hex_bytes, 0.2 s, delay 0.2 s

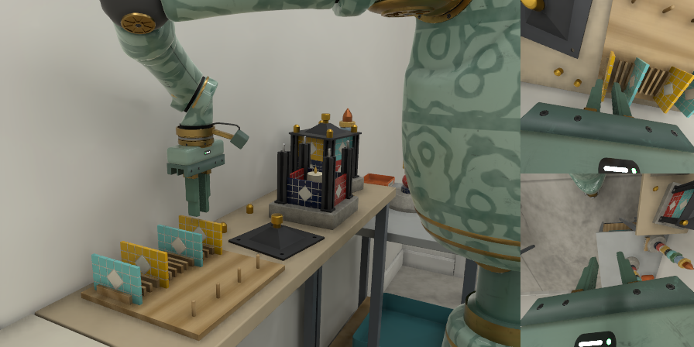R 500 7 1185, -1 100 1, -94 -1 34, 34. L -114 285 857, 1 100 0, -50 1 -86, 18. Base. Camera 379, 0 25 97, 100 0 0

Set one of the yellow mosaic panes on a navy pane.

800800800800800800AFD8077F988C7F38087F2D68800800800
